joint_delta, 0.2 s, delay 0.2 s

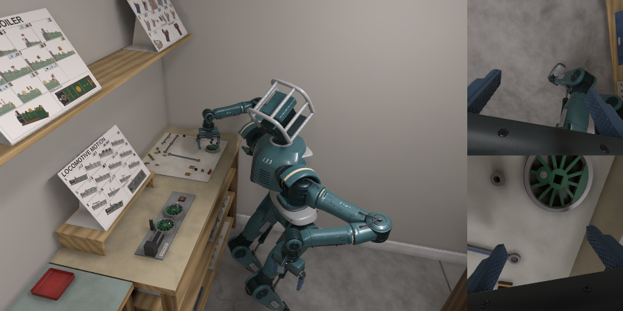R joints 78 123 -84 119 -86 83 -84, 199 -541 74, 0 0 -100, -99 17 0, 104. L joints 90 122 -101 141 -98 83 -135, 189 420 33, 0 0 -100, 42 -91 0, 110. Torso joints 357. Base. Camera 695 1104 1107, -31 -78 -54, -93 36 2

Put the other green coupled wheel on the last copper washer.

R504543474410507493346500 L501500503501503503500500 T499 B500500500
